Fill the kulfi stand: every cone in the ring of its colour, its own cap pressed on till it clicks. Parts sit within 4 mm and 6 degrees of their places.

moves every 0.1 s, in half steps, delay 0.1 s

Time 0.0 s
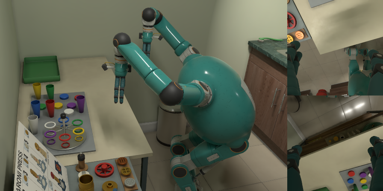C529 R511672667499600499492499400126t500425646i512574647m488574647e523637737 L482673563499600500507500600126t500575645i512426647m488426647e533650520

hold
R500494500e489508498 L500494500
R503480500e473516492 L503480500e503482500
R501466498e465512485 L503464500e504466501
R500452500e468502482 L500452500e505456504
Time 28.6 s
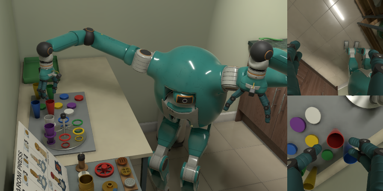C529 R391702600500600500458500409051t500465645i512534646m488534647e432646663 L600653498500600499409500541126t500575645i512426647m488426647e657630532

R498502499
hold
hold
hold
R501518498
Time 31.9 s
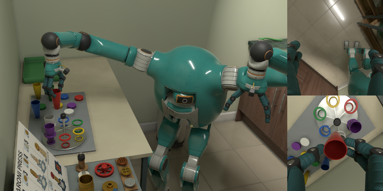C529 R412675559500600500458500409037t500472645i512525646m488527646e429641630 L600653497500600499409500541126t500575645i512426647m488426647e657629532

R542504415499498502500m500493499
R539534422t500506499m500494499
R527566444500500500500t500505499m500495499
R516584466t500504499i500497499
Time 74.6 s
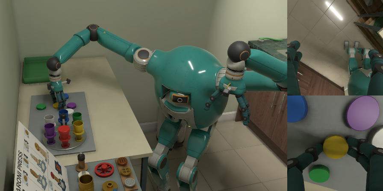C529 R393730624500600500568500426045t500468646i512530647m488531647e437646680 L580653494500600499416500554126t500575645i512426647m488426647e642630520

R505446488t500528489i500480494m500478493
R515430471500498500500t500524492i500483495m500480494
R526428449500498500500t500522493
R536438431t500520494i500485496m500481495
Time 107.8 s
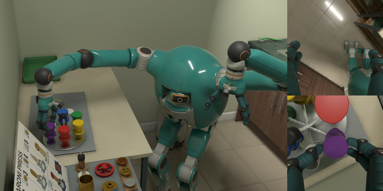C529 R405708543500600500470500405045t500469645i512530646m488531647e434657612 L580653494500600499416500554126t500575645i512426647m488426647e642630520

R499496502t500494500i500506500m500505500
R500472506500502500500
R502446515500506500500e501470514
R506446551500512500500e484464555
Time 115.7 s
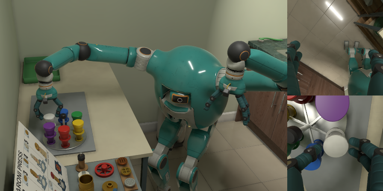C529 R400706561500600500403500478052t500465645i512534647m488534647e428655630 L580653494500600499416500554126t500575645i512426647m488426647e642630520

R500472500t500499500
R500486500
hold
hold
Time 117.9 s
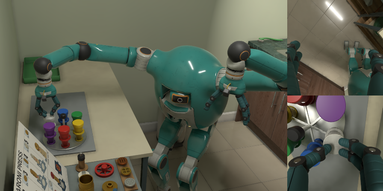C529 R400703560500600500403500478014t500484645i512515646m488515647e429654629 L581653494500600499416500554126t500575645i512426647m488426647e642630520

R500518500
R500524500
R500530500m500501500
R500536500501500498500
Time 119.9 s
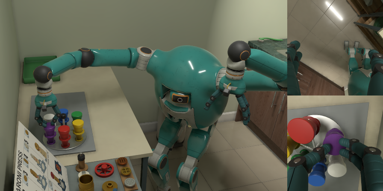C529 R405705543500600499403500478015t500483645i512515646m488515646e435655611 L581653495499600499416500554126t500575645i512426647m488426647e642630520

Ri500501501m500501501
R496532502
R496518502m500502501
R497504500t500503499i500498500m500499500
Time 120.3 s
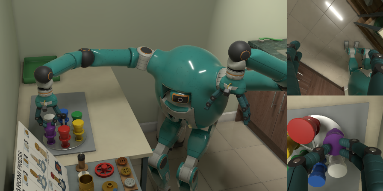C529 R405705543500600499403499478015t500483645i512515646m488515646e434656611 L581653495499600499416500554126t500575645i512426647m488426647e642630520

R502494494t500507498i500495499m500496499
R514488491
R541484480t500498501i500502501m500501501
R565488471t500495502i500504501
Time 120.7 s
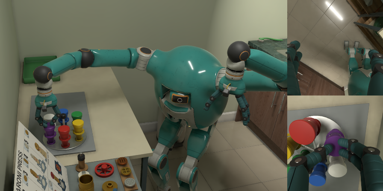C529 R406704542500600500402500478007t500488644i512512646m488513645e435655610 L580653494500600499416500554126t500575645i512426647m488426647e642630520

R569496478e502490501 Le498500499
R562502493
R540508503
R519514503
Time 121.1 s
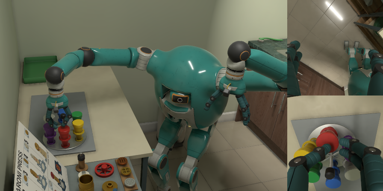C529 R419703538500600500403500478015t500484645i512516647m488515647e435653610 L581653494500600499416500554126t500575645i512426647m488426647e642630520

R504522501
R501526498
R500530500
R500534500
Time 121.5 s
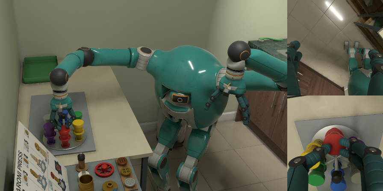C529 R422705538500600499402500478015t500483645i512516646m488515646e434655611 L581653495499600499416500554126t500575645i512426647m488426647e642630520

R499536502
R498532499t500499501m500500501
R497518500t500498501
R497504500t500501500i500499500m500499500
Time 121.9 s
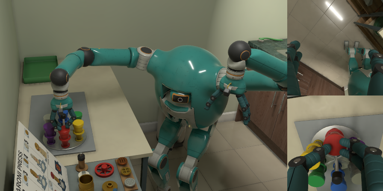C529 R422705538500600499402499478015t500484645i512516646m488516646e434655612 L581653495499600499416500554126t500575645i512426647m488426647e642630520

R500502500t500504499i500497499m500497499
R500502500t500506498i500496499m500496499
Rm500497499
Rt500496501i500502501m500503501
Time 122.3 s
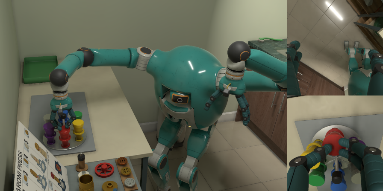C529 R422705538500600500403500478010t500487644i512514645m488513645e434655611 L581653494500600499416500554126t500575645i512426647m488426647e642630520

Ri500504502
R500500500i500505502
R506494502
R518488507
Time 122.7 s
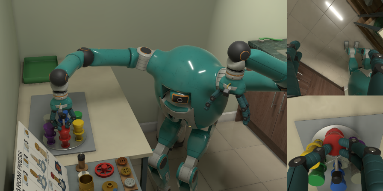C529 R422705538500600500403500478014t500484645i512515646m488515646e434655611 L581653495500600499416500554126t500575645i512426647m488426647e642630520

R540486524
R557488541i500499500
R550494552e482488554
R536502550e486486549
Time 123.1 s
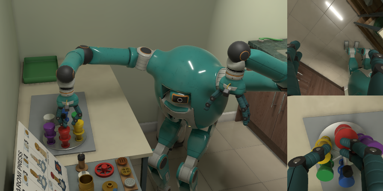C529 R429702543500600500403500478016t500483645i512517647m488516646e432653617 L581653494500600499416500554126t500575645i512426647m488426647e642630520

R521510534e491496532
R508516518
R503520505
R499524502
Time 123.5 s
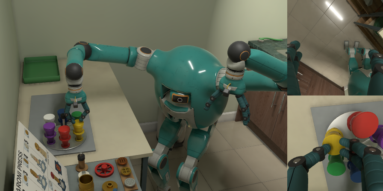C529 R435704550500600500403500478016t500483645i512516647m488516646e430652625 L581653495500600499416500554126t500575645i512426647m488426647e642630520

R499528502
R499534502
R499534502t500501500i500499500m500499500
R499530502t500505499i500496499m500496500
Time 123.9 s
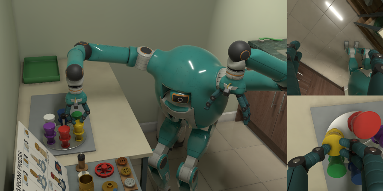C529 R435705550500600498402499478016t500483645i512516646m488516646e430653625 L581653495499600499416500554126t500575645i512426647m488426647e642630520

R499516502t500510497i500492498m500493498
R499502502t500514495i500489497m500490497
R499492507
R503484518t500492503i500507502m500505502
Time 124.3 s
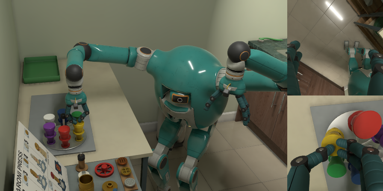C529 R435705551500600500403500478000t500493641i512508644m488509644e430653625 L580653494500600500416500554126t500575645i512426647m488426647e642630520

R499482547i500509503
R492488570m500508503
R481496571
R475502556
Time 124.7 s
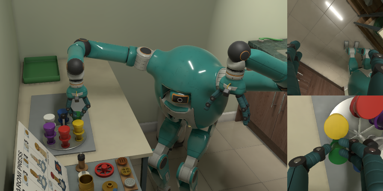C529 R434702562500600500403500478014t500484645i512515646m488515646e428651634 L581653495499600499416500554126t500575645i512426647m488426647e642630520

R481510534
R490516515
R496522505
R499526502
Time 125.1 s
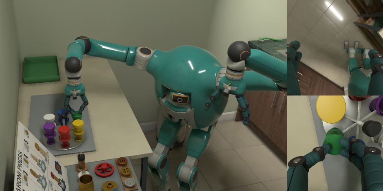C529 R430705568500600500403500478016t500483645i512515646m488515646e427651643 L581653494500600499416500554126t500575645i512426647m488426647e642630520

R499528502
R499534502
R497534500t500501500i500499500m500499500
R497530500t500506498i500496499m500496499
R499516502t500511497i500492498m500492498e501494498
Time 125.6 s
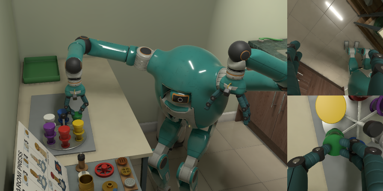C529 R430705568500600499403500478016t500483644i512516646m488516646e427652643 L581653495499600499416500554126t500575645i512426647m488426647e642630520

R499502502t500516494i500488496m500489496e501494498
R493492505e502492504
R485484511t500491504i500507503m500507503e501496508
R460482521e502492523
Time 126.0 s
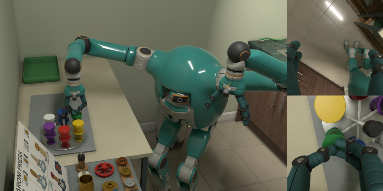C529 R430705568500600500403500478000t500496640i512506643m488507642e427651643 L580653494500600500416500554126t500575645i512426647m488426647e642630520

R437488530e500498524
R429494520e499502513
R438502507e498506499
R462510498e500502494
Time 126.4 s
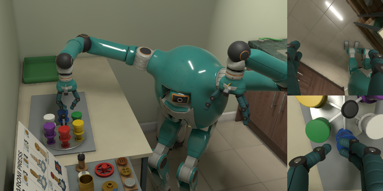C529 R418702573500600500402500478015t500484646i512515646m488516646e428650647 L580653495500600499416500554126t500575645i512426647m488426647e642630520

R481516497e500502494
R494520498e498508499
R498526499e499508502
R500528503
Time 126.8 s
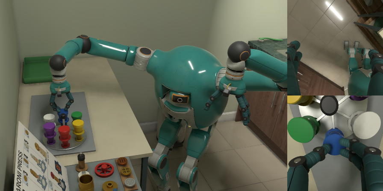C529 R413705573500600500403500478016t500483646i512516646m488516646e427651646 L581653494500600499416500554126t500575645i512426647m488426647e642630520

R500534503
R499534502
R499530502
R499514502t500502499i500499500
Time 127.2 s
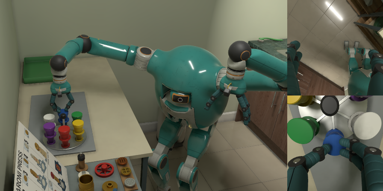C529 R413705573500600499403499478016t500483645i512516646m488516646e427651646 L581653495499600499416500554126t500575645i512426647m488426647e642630520

R499498502t500505498i500497499m500497499
R499494502t500509497i500494498m500494498
hold
Rt500496502i500503501m500502501
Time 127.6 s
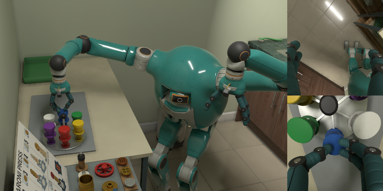C529 R413705573500600500403500478009t500487643i512513645m488514645e427651646 L580653494500600500416500554126t500575645i512426647m488426647e642630520

hold
Ri500505502
hold
R500496500t500495501i500505501m500505501
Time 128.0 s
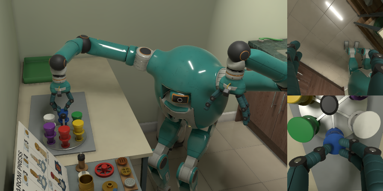C529 R413704573500600500403500478014t500484645i512515646m488515646e427651646 L580653494500600499416500554126t500575645i512426647m488426647e642630520

R500472500t500487500i500513500m500513500
R501444498t500479500i500521500m500521500
R513422498m500518500
R528412498i500511500
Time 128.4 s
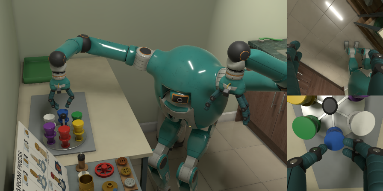C529 R413698573500600500402500478036t500473646i512526647m488525646e428650646 L580653495500600499416500554126t500575645i512426647m488426647e642630520

R552426498
R578446496
R593466496
R596480496e505482494
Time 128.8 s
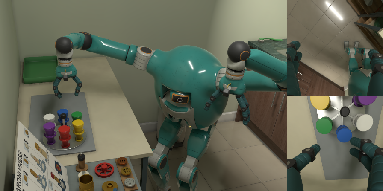C529 R424683572500600500403500478057t500462646i512536647m488537647e429646644 L580653495500600499416500554126t500575645i512426647m488426647e642630520

R583490496
R565496496
R535500499
R511500499
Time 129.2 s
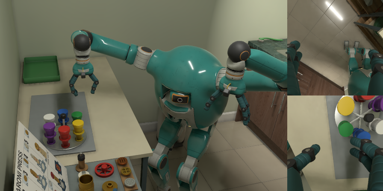C529 R441680572500600500403500478058t500462646i512537647m488537647e429643642 L581653495500600499416500554126t500575645i512426647m488426647e642630520

hold
hold
hold
hold
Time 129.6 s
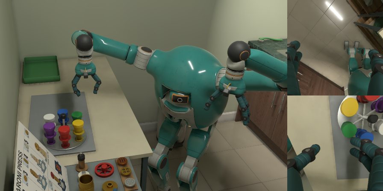C529 R443680572500600500403500478058t500462646i512537647m488537647e430643642 L580653495500600499416500554126t500575645i512426647m488426647e642630520

hold
hold
hold
hold
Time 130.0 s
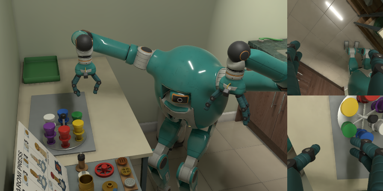C529 R443680572500600500403500478058t500462646i512537647m488537647e430643642 L580653494500600499416500554126t500575645i512426647m488426647e642630520

hold
hold
hold
hold
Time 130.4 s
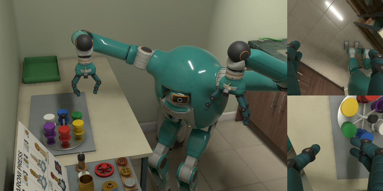C529 R443680572500600500403500478058t500462646i512537647m488537647e430643642 L580653494500600499416500554126t500575645i512426647m488426647e642630520

done
